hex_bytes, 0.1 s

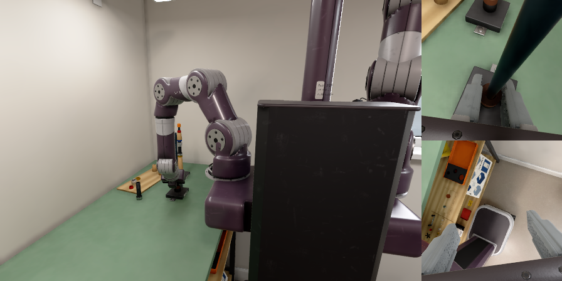R 473 216 738, -30 90 32, 93 20 31, 94. L -152 452 945, 5 68 73, 100 0 -6, 28. Base. Camera 504, 0 25 97, 100 0 0

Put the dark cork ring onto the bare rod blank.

8008008008008008000008018047FC800800800CC9800800800
